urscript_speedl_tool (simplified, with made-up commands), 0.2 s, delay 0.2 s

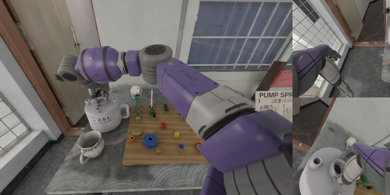R -239 287 453, 6 100 -1, 20 0 98, 46, tips 16 16 124, 24 78 126, 6 76 125, -10 43 56. L -412 102 44, 0 100 0, 74 0 -67, 96, tips 15 12 123, 21 -106 124, 4 -106 125, -13 -107 122. Base. Head -48 31. Camera 442, 0 51 86, 100 0 0

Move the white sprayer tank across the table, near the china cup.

right: speedl(in_tool([0.000, -0.002, -0.001, 0.01, 0.00, -0.03]), a=5)
right: rq_move(118)
right: set_thumb([-0.001, -0.011, 0.001])
right: set_index([0.000, 0.013, 0.000])
right: set_middle([0.000, 0.013, 0.001])
right: set_ring([0.000, 0.000, 0.000])
left: speedl(in_tool([0.000, 0.000, 0.000, 0.00, 0.00, 0.00]), a=5)
left: rq_move(0)
left: set_thumb([0.000, 0.000, 0.000])
left: set_index([0.000, 0.000, 0.000])
left: set_middle([0.000, 0.000, 0.000])
left: set_ring([0.000, 0.000, 0.000])
set_base([0.000, 0.000, 0.00])
set_head([0.00, 0.00])
